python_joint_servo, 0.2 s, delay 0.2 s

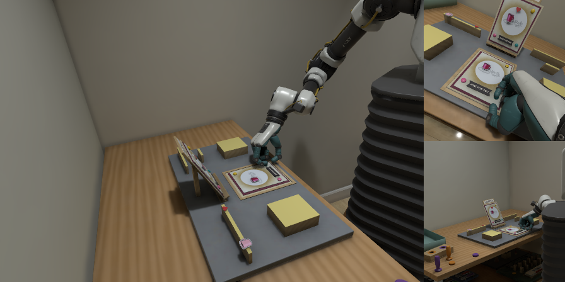R joints -29 40 121 19 -48 54, 340 -334 23, 10 31 -94, 93 -38 -3, 6, tips 17 32 106, 19 61 106, 6 43 74, -10 40 66, -22 39 59. Torso joints 387. Base. Camera 917 70 484, -57 -68 -46, -73 68 -9
arm.servo_j([-0.515, 0.696, 2.108, 0.332, -0.829, 0.951])
arm.gripper.move(0.006)
arm.move_thumb(0.017, 0.032, 0.106)
arm.move_index(0.019, 0.061, 0.106)
arm.move_middle(0.006, 0.043, 0.074)
arm.move_ring(-0.010, 0.040, 0.066)
arm.move_little(-0.022, 0.039, 0.059)
torso.move(0.387)
base.move(0.000, 0.000, 0.000)

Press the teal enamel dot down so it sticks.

arm.servo_j([-0.511, 0.688, 2.098, 0.340, -0.834, 0.938])
arm.move_thumb(0.017, 0.031, 0.107)
arm.move_index(0.018, 0.063, 0.109)
